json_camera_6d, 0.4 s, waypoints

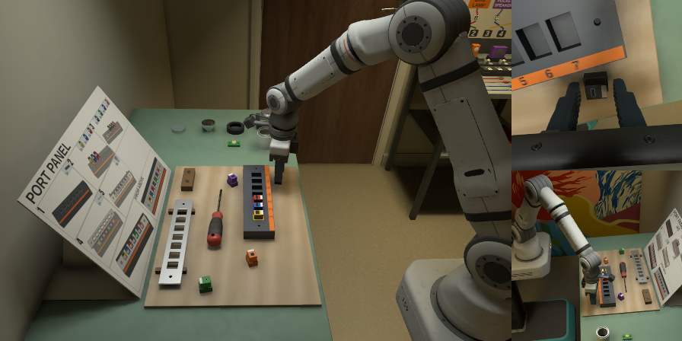R 65 6 1045, -2 80 60, 18 -59 79, 34. Base. Camera 674, 3 -80 -60
{"arm": {"position": [0.065, 0.006, 1.045], "rotation": [-0.983, -0.123, 0.134, 0.181, -0.588, 0.788], "gripper": 0.034}, "base": [0.000, 0.000, 0.000]}

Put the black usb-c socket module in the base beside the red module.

{"arm": {"position": [0.064, 0.007, 1.046], "rotation": [-0.983, -0.122, 0.134, 0.181, -0.589, 0.788], "gripper": 0.000}, "base": [0.000, 0.000, 0.000]}
